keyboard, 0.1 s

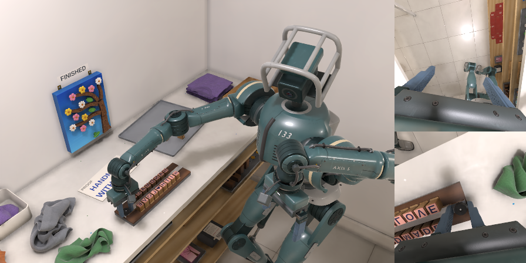R -282 1085 998, 0 100 0, -70 0 -72, 33. L 202 763 664, 0 100 0, -48 0 88, 110. Base. Camera 1927, -1 59 81, 100 1 0

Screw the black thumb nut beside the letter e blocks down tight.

R> q7 x19
